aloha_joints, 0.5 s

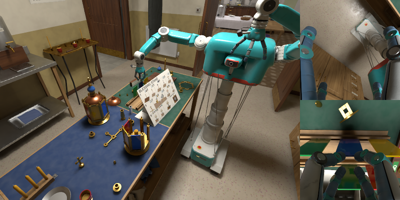R joints 36 98 -65 79 -74 63 30, 337 -672 963, 0 -1 -100, -74 67 0, 24, tips 0 -19 123, 19 0 123, 0 18 123, -19 0 123. L joints 114 35 -59 74 -67 115 -17, 414 67 1359, 0 0 -100, 0 -100 0, 126, tips 0 73 123, 73 0 123, 0 -73 123, -73 0 123. Torso joints 542. Base. Camera 1315 69 1645, -67 -44 -60, -54 84 -1
[1.991, 0.617, -1.026, 1.298, -1.164, 2.011, -0.298, 1.00, 0.000, 0.073, 0.123, 0.073, 0.000, 0.123, 0.000, -0.073, 0.123, -0.073, 0.000, 0.123, 0.634, 1.708, -1.138, 1.378, -1.285, 1.096, 0.529, 0.19, 0.000, -0.019, 0.123, 0.019, 0.000, 0.123, 0.000, 0.018, 0.123, -0.019, 0.000, 0.123, 0.542, 0.000, 0.000, 0.000]

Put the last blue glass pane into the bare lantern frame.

[1.991, 0.618, -1.026, 1.299, -1.164, 2.011, -0.298, 1.00, 0.000, 0.073, 0.123, 0.073, 0.000, 0.123, 0.000, -0.073, 0.123, -0.073, 0.000, 0.123, 0.599, 1.653, -1.149, 1.338, -1.284, 1.036, 0.519, 0.19, 0.000, -0.019, 0.123, 0.019, 0.000, 0.123, 0.000, 0.019, 0.123, -0.018, 0.000, 0.122, 0.542, 0.000, 0.000, 0.000]
